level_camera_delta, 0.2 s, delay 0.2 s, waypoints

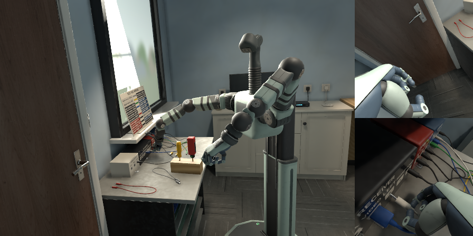R -232 706 1779, -46 88 -14, 25 28 93, 0, tips 14 29 91, 16 44 92, 6 37 55, -8 35 49. L 104 433 913, -2 99 17, 99 0 12, 13, tips 14 -21 91, 14 -58 92, 6 -37 62, -8 -34 56. Base. Camera 739, -2 25 97, 100 8 0

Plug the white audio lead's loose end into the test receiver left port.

R495501502500503500500t501504498i501496498m500500499r500500500 L500500500500499500501t500500500i500500500m500501499r499500501 B500500500
